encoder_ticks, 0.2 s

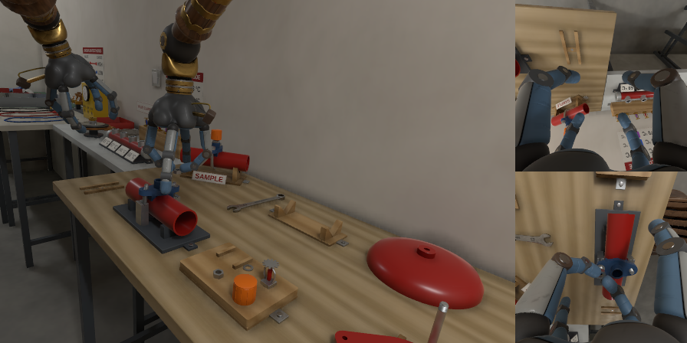R joints 14 70 -122 86 69 -59 -54, 571 30 1012, 0 -1 -100, -74 67 0, 10, tips 0 -14 163, 116 0 177, 0 16 162, -116 0 176. L joints -63 49 127 123 -16 -75 -120, 500 406 1086, 39 15 -91, -70 69 -19, 110, tips 0 65 179, 64 0 179, 0 -65 179, -65 0 178. Torso joints 719. Base. Camera 199 -593 1238, 69 67 -29, 71 -69 9
2208,2843,663,3024,2833,1374,1430,10,0,-14,163,116,0,177,0,16,162,-116,0,176,1331,2603,3494,3453,1867,1195,678,110,0,65,179,64,0,179,0,-65,179,-65,0,178,719,0,0,2048

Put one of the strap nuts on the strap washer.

2192,2835,673,3007,2833,1373,1432,0,0,-9,159,116,0,177,1,8,156,-115,0,177,1331,2603,3494,3454,1867,1194,677,110,0,64,179,65,0,179,0,-65,179,-65,0,179,719,0,0,2048
